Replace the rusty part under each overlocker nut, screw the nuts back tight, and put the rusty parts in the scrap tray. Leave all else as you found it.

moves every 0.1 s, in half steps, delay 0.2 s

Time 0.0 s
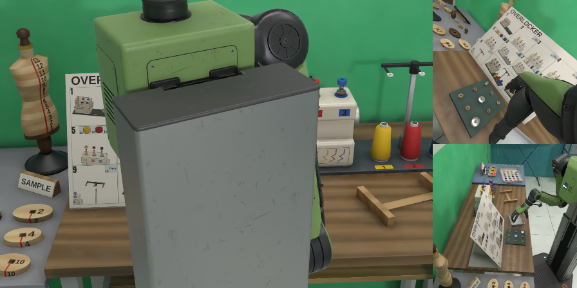C529 R488679523500600500459500591096t515488623i521606624m504606625r487607622e530660442

hold
Rm500498500
Ri498500500m500481499r500489501
Ri496500500m500456485r500458494
Ri495500500m502444462r502436467
Ri496500500m502457456r503447447
Rm502480467r502475456
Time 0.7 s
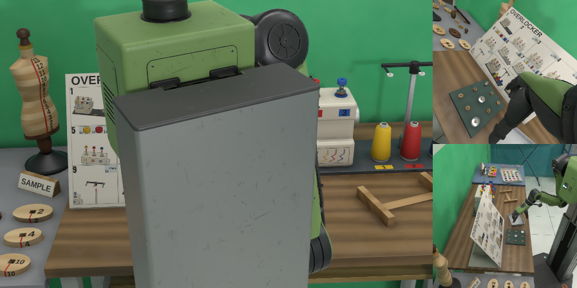C529 R488679523500600500459500591087t515488623i518605624m504575619r487580621e530660442

Rr501495477
Rm500498493r500499493
Rm500500495r500500495
Rr500501496 B500500502
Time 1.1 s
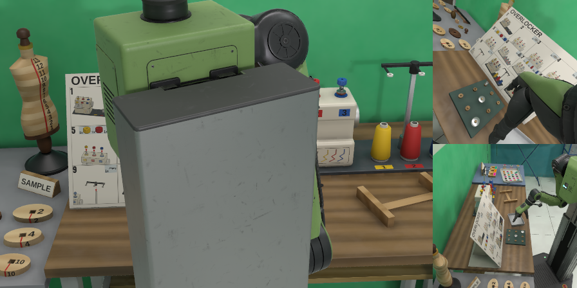C529 R488679523500600500459500591071t515488623i515605624m506543578r490539571e530660442

B499500507
B498500515
B497500523
B497500531
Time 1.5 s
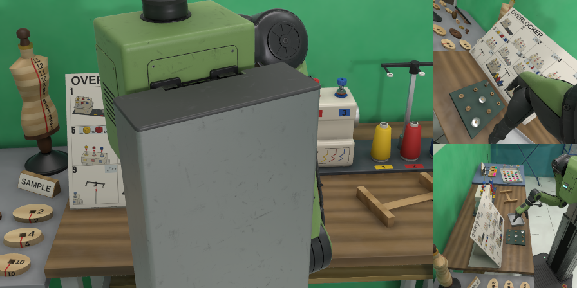C529 R487679523500600500458500591072t515488623i515605624m506544574r490540566e530660442

B496500538
R498500501 B495500544
B494500550
B494500557
